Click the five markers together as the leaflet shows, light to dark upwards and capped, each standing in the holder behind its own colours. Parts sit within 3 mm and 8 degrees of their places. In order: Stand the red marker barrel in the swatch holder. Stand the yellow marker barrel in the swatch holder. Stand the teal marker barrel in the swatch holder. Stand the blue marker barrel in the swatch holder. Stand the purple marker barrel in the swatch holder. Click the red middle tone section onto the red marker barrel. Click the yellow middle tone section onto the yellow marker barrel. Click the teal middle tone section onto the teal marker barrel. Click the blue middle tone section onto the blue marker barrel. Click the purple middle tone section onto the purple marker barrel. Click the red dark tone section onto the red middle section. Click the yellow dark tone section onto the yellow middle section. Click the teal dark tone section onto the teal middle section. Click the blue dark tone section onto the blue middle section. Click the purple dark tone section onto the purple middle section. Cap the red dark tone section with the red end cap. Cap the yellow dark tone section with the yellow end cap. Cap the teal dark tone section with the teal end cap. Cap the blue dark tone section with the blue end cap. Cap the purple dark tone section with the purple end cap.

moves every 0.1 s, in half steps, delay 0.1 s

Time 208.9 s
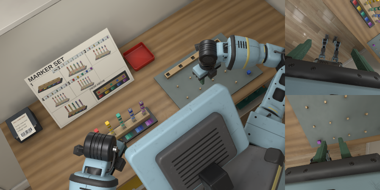C561 R529837447500600501582499557033e605790431 L445766332500600501545499589110e436742262

R597528544
R597526544e559510447
R597526544e550512450
R598528545e542506454
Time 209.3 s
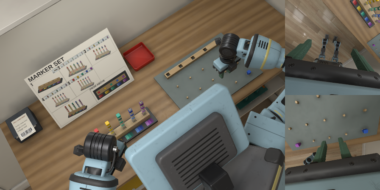C561 R554843457500600501582499557033e622793416 L445766332500600501545499589110e436742262

R595532543e536500457
R589536541e529502464
R572546533e518506476
R548552523e511506486
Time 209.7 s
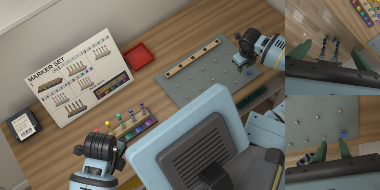C561 R575851466501600500582499557033e628793409 L445766332500600501545499589110e436742262

R525546511e505506494
R506532505e501502498
R502520501e500502500
hold
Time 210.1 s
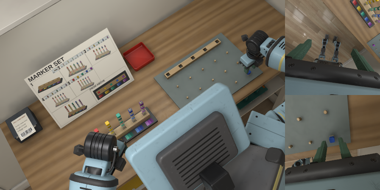C561 R579860468501600501582499557033e628794409 L445766332500600501545499589110e436741262

hold
hold
hold
R498516499500502500500
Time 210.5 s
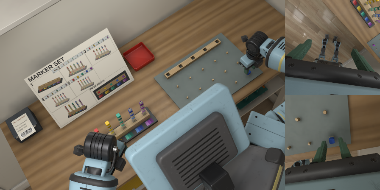C561 R579860468501600501582499557033e628794409 L445766332500600501545499589110e436741262

R500532497
R501532498
R500524500
R500512500
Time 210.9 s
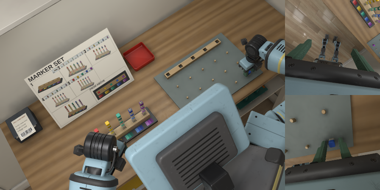C561 R579867468501600501583499556033e627795409 L445766332500600501545499589110e436741262

hold
hold
R500500500500500500468
hold
hold
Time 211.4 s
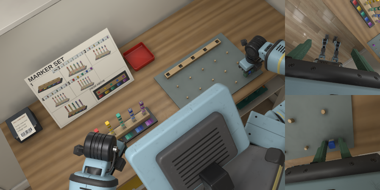C561 R579867468501600501583499556033e627795409 L445766332500600501545499589110e436741262

hold
hold
hold
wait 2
R498474499e505500494
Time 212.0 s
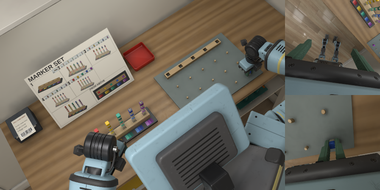C561 R579867468501600501583499556015e627795409 L445766332500600501545499589110e436741262

R491448496e505498494 Le502498501
R463438483e496494505
R431440469e486494519
R413448463e479492529
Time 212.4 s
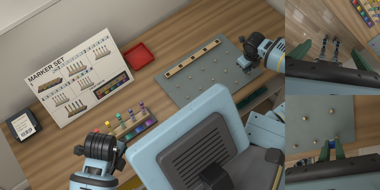C561 R571855464501600501583499556015e627794410 L445766332500600501545499589110e436742262

R407458461e469492539
R404464459e462496544
R404466459e456498547
R404466459e448496551
